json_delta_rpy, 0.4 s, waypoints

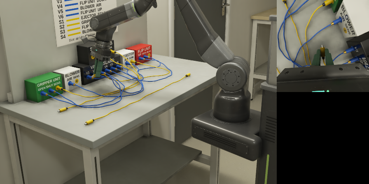R 614 251 80, 6 27 -96, 98 -21 0, 13. Base. Camera -733 1213 589, 70 -63 -35, -68 -73 -4

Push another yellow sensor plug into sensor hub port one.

{"arm": {"position": {"x": -36.4, "y": -34.7, "z": 63.3}, "rotation": {"roll": 0.0, "pitch": 0.2, "yaw": -25.6}, "grip": 0.00}, "base": {"forward": 0.2, "left": 0.0, "turn_left": 0.0}}
